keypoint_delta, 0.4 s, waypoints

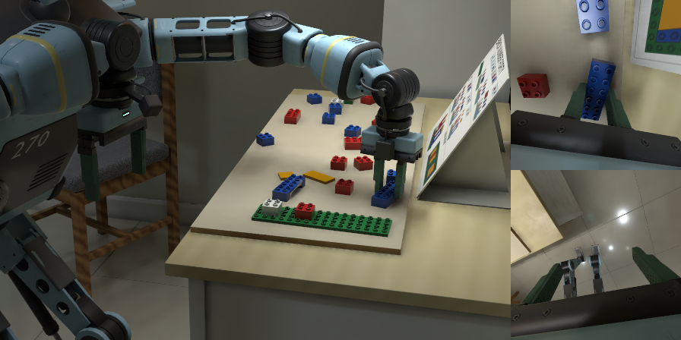R -210 464 1156, 0 100 0, -44 0 -90, 110. L 267 623 1499, 0 100 0, 86 0 -51, 31. Base. Camera 1436, 0 36 93, 100 0 0

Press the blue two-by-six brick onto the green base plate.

L498481496473500515526501486 B500500500
